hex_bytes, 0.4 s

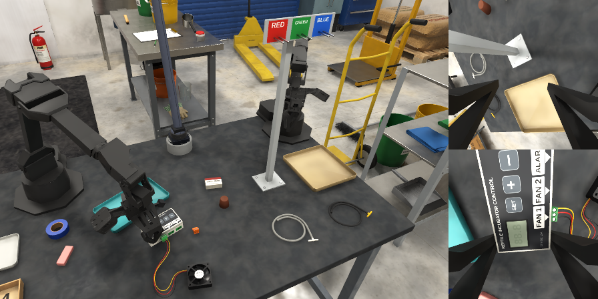R -191 678 524, 3 100 4, 59 1 -81, 60. L 232 572 894, -10 92 -38, 8 39 92, 66. Camera 742, 1 60 80, 100 -2 0

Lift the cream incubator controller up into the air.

88F8D56DF76E8D52222A496D80578F99A7CAE3A000
